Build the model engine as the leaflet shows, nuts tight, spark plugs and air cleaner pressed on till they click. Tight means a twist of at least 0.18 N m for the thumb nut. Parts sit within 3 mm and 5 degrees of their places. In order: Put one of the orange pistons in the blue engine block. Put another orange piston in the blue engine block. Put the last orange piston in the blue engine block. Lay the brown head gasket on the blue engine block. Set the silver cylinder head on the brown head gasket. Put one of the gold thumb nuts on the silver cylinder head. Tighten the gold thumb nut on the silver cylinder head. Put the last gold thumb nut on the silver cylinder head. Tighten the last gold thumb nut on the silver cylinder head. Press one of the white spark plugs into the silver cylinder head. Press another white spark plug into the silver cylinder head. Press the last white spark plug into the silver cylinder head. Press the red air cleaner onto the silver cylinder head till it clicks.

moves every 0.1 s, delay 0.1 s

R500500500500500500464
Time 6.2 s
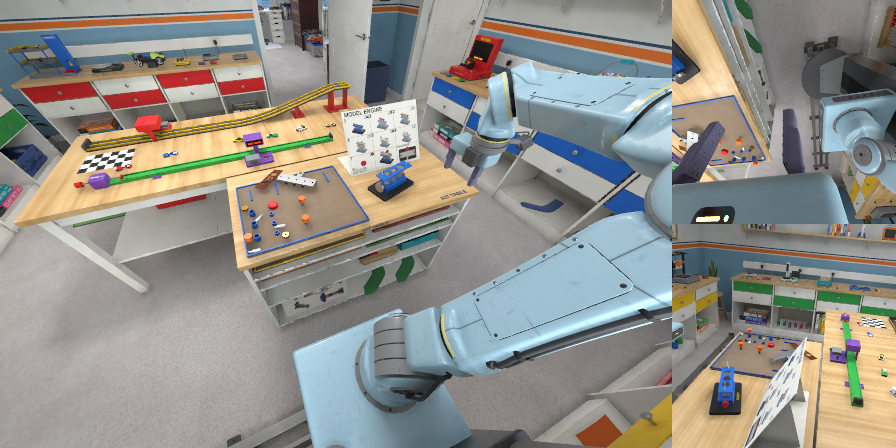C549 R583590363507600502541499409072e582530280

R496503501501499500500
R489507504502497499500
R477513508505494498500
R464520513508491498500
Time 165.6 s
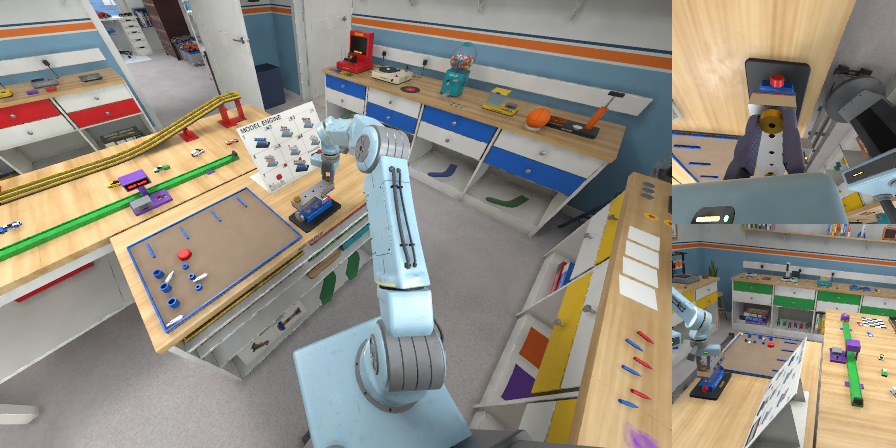C549 R493642434500600500592501461024e525567362

hold
R500500500500501500493
hold
R501500500500501500504
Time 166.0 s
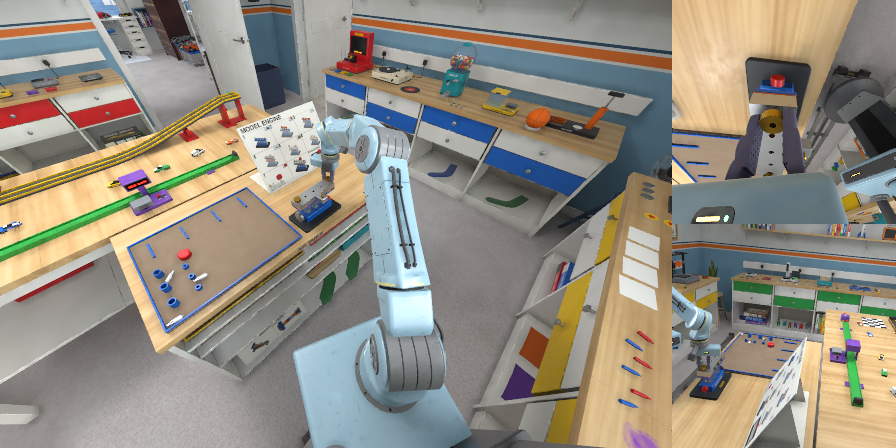C549 R493642434499600500592501460023e525567362

R500500499500515500500
R498500497500536500500
R497500496500549500500
R496500496500552500500
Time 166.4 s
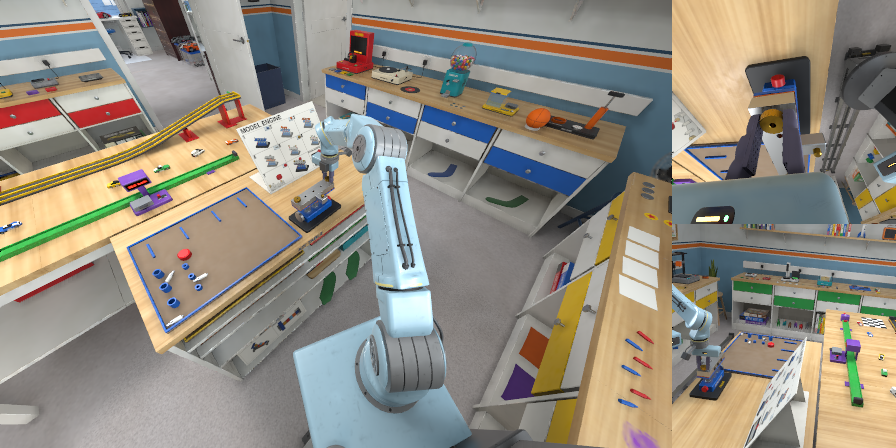C549 R493642433500600500572501431023e523566361

R495500497500552500500
R495500498500553500500
R495500499500553500500
R494500500500554500500
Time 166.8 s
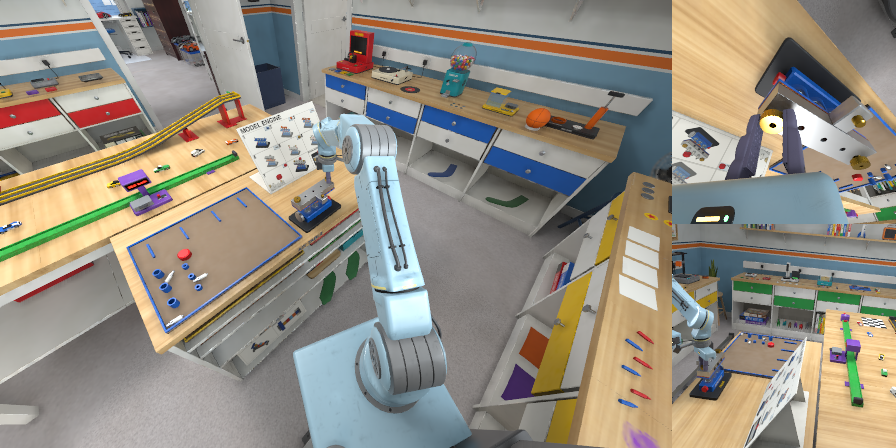C549 R491642432500600500501500400023e518565359

R494500501500555500500
R495500503500556500500
R495500504500556501500
R496500505500555500500
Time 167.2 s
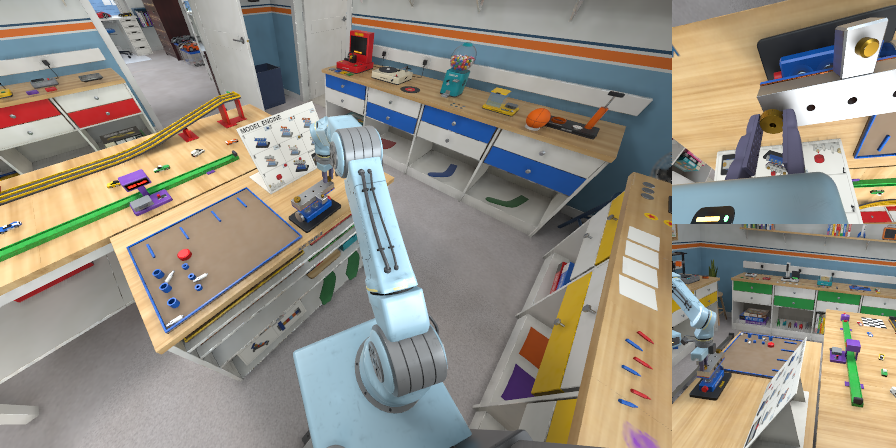C549 R489642433500600500426500433023e511566358

R497500505500555500500
R498500506500555500500
R500500506500555500500
R501500506501557500500
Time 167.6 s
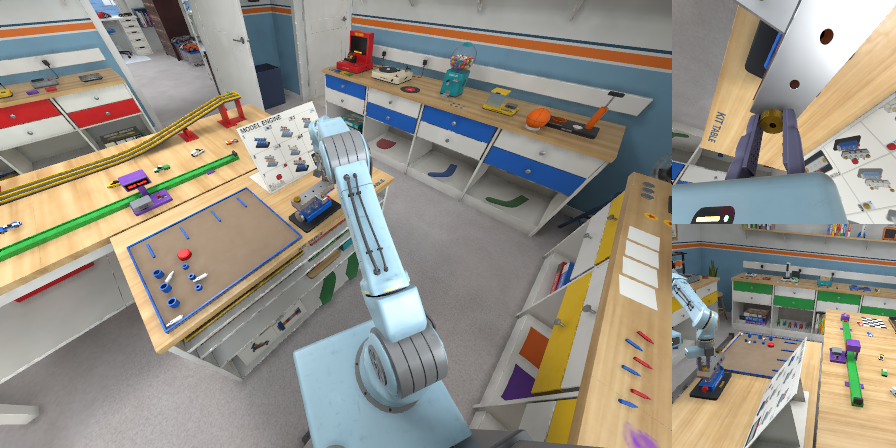C549 R488642435500600500401500511023e504569358

R502500505500557500500
R503500505500558500500
R504501504500557500500
R505501503500558500500
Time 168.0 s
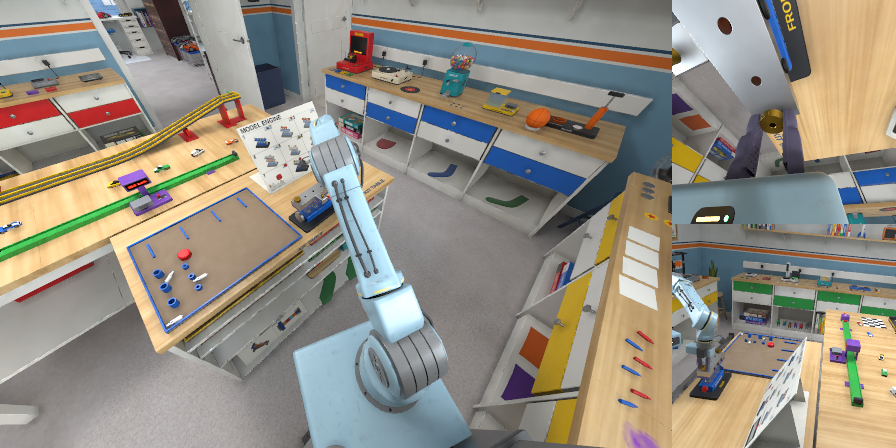C549 R489642437500600500444500583023e500572359

R506501502500559500500
R506501500500559500500e486507497
R506501499500559500500
R505501497500559500500
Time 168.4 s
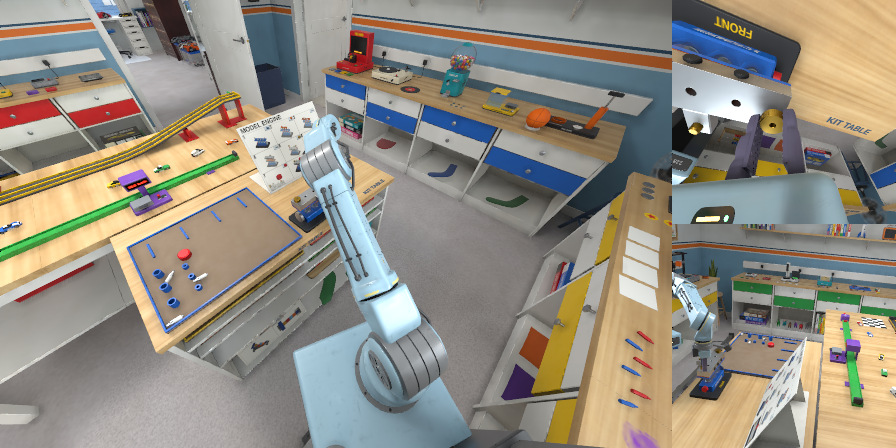C549 R491642438500600500528500596023e495575358

R505501496500559500500
R504501495500559500500
R503501494500558500500
R502501494500558500500
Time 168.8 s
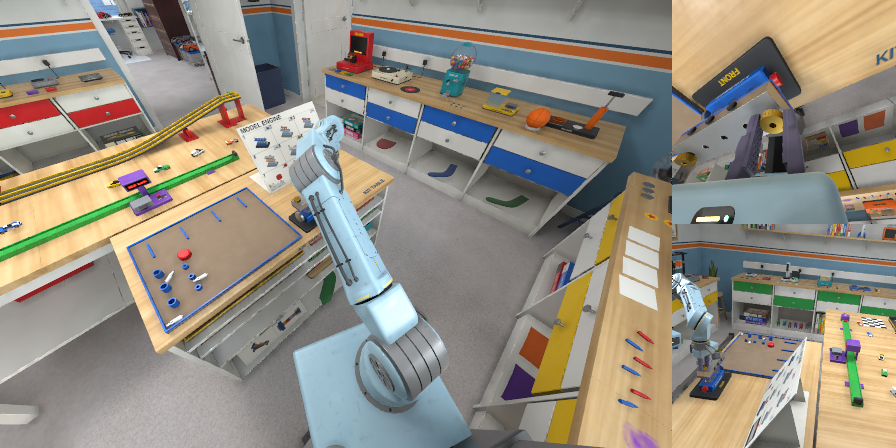C549 R493642436499600500592501538023e489577356

R500501493500558500510
R500501495500543500500
R499501497500520500500
R499500499500506500500
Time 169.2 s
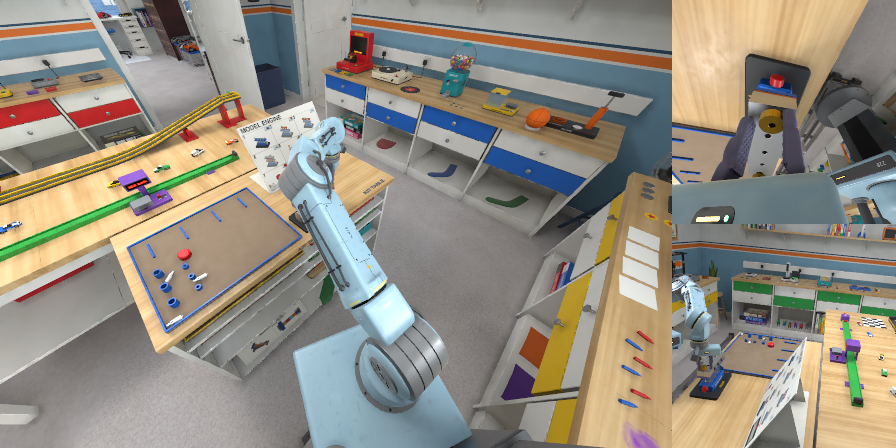C549 R494643434499600501595501468033e483580354

hold
hold
R502500503500476500500
R503500506500452500500
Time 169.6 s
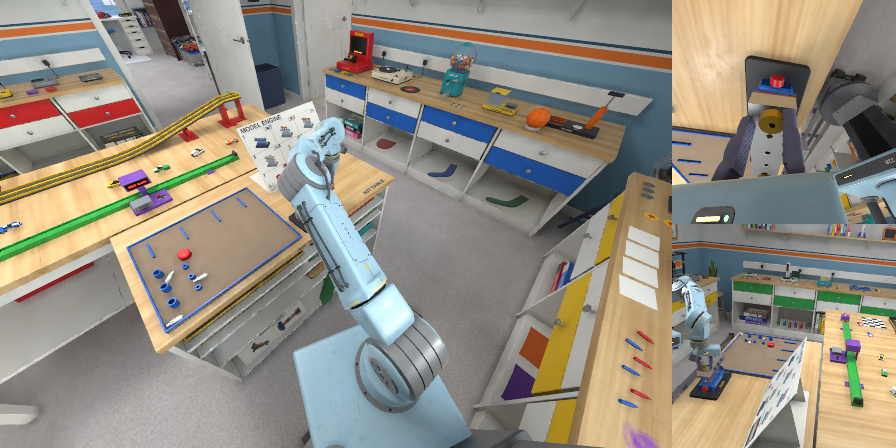C549 R494643434499600501595501470033e482581354

R503500507500445500500
R500500507500445500500
R497499507500445500500
R496500506500446500500
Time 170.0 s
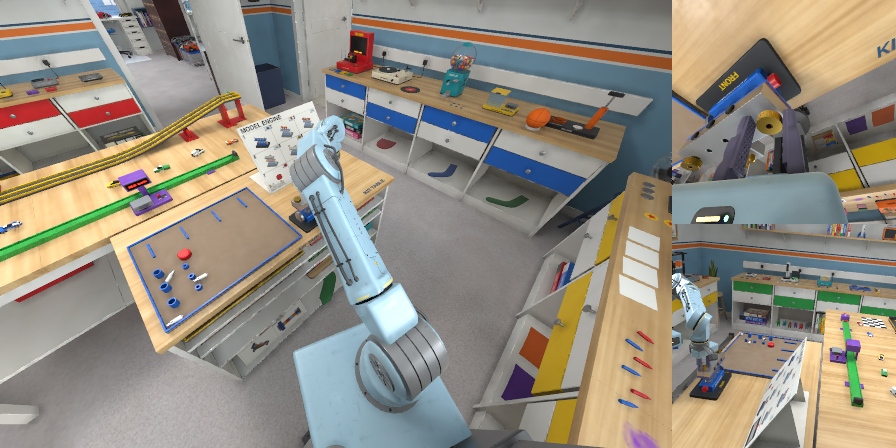C549 R494643437499600500586500550033e489577357

R495500505500446500500
R494500504500446500500
R493500502500446500500
R493500501500446500500
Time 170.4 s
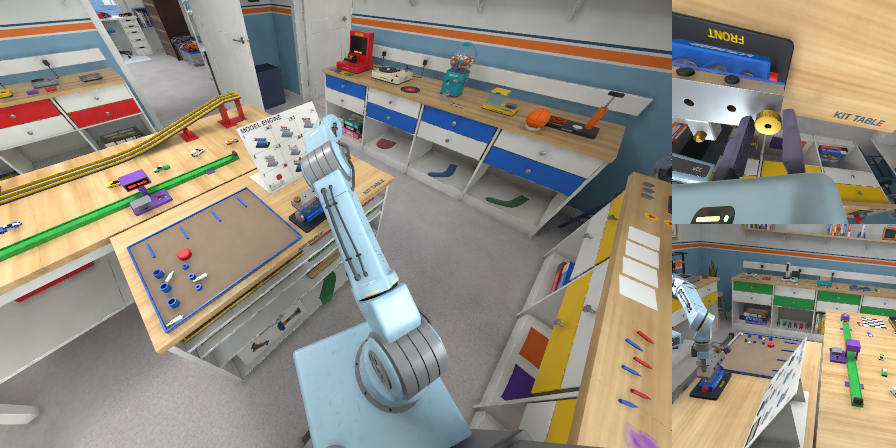C549 R491643439499600500521500598033e495576359

R493500499500446500500
R493500498500446500500
R494499496500446500500
R494500495500446499500
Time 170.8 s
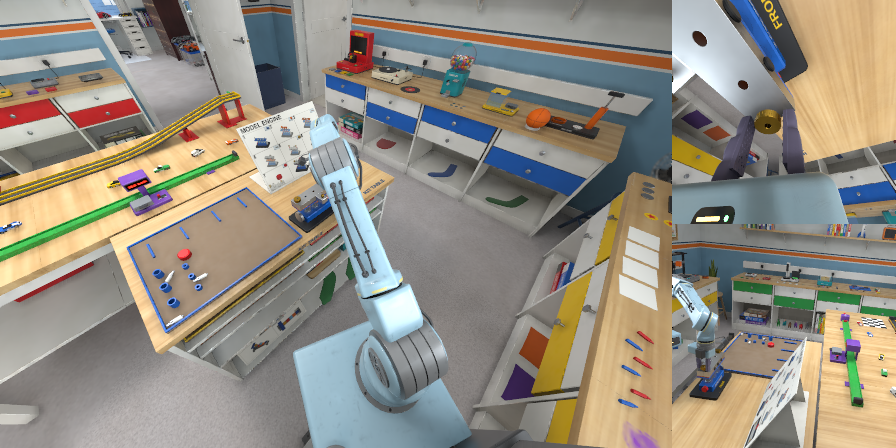C549 R488643438499600500443499582033e499574359

R496500494500447499500
R497500494500445500500
R499500493500446500500
R500500492500446500500
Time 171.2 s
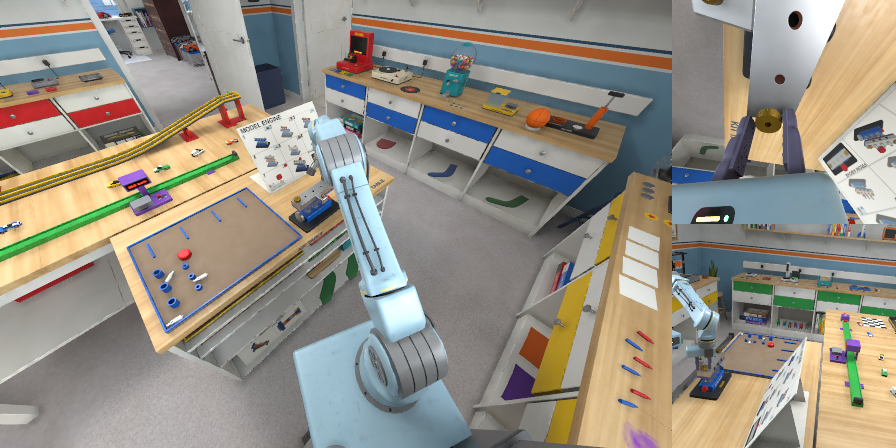C549 R487643436500600500401500513033e503571359

R501499493500446500500
R503500494500446500500
R504501494500445500500
R505500494500446500500
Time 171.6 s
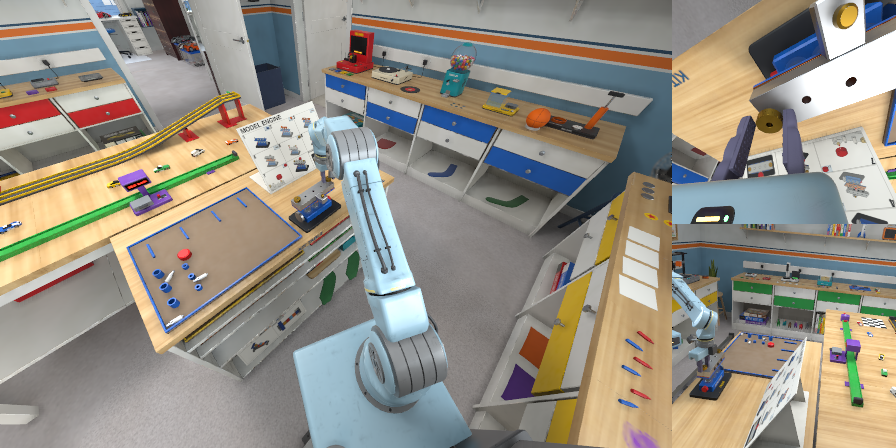C549 R488643433500600500423500436033e509566358

R506500496500446500500
R507500498500446500500
R508499500500446500500
R508500500500446500500
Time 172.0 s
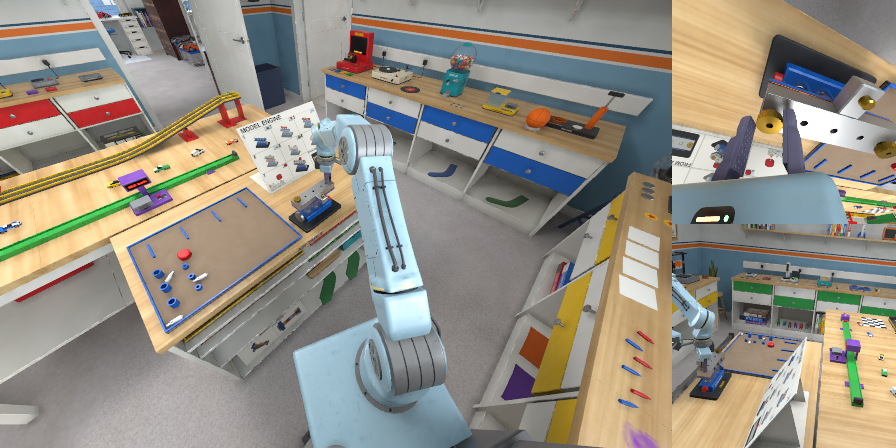C549 R490643431500600500484500401033e516564359

R507501501500447500500
R506500503500447500500
R505500505500450500500
R503500506500450500486
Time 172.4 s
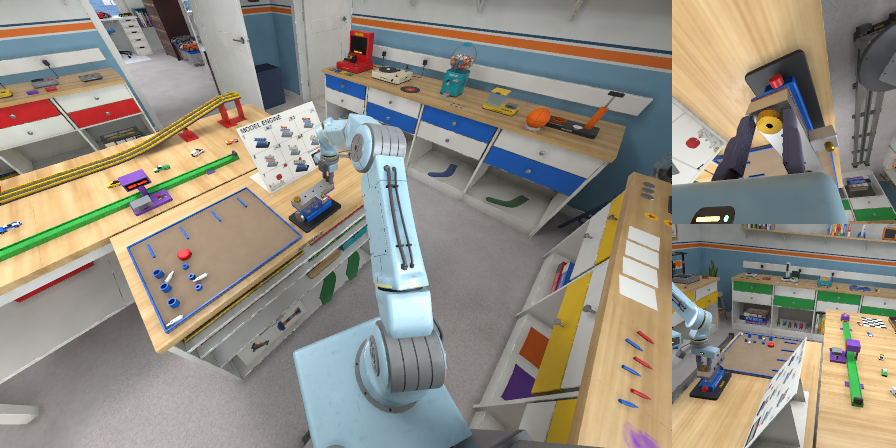C549 R493642432500600500568500426033e522565360

R501500505500465500500
R500500503500486500500
hold
hold
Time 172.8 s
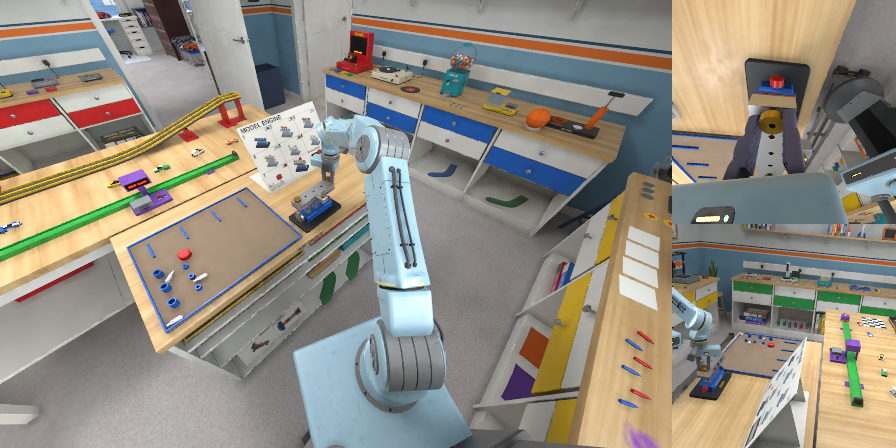C549 R494643434500600500592500460025e525568362

R499500498500522500500
R498500496500543500490
R497500496500552500500
R496500497500552500500
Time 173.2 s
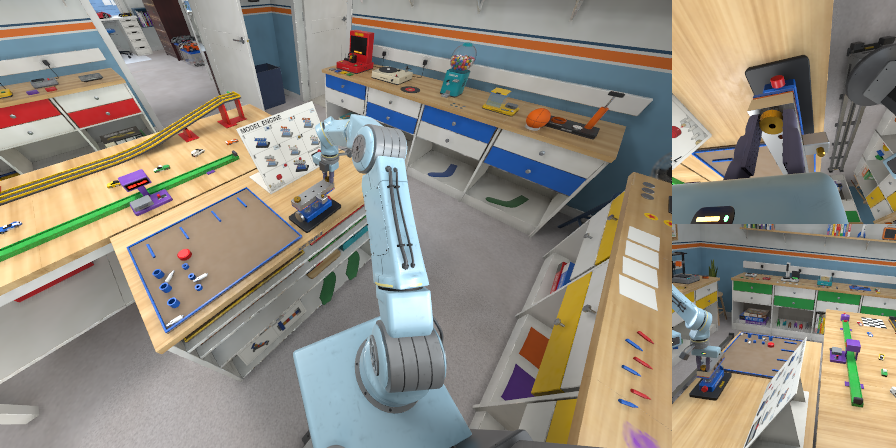C549 R493643433500600500568500426024e523566361

R495500497500553500500
R495500498500554500500
R494500500500554500500
R494500501500555500500
